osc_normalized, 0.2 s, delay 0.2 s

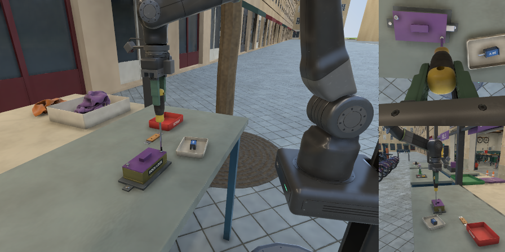R 561 33 228, 0 -1 -100, -12 -99 1, 31. Base. Camera 364 643 404, 16 -91 -38, -99 -17 0

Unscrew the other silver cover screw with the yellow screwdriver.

[0.006, 0.001, 0.000, 0.001, 0.005, -0.680, 1.00, 0.000, 0.000, 0.000]
